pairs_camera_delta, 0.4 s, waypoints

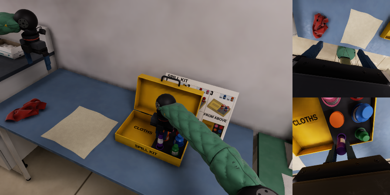R 73 191 986, -5 79 61, 91 29 -30, 27. L -522 -162 973, -6 79 61, 91 29 -29, 110. Base. Camera 1634, 6 -79 -61

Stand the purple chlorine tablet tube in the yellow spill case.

R: position x=-1 y=+14 z=+10 grip=-8 | L: position x=+0 y=+0 z=+0
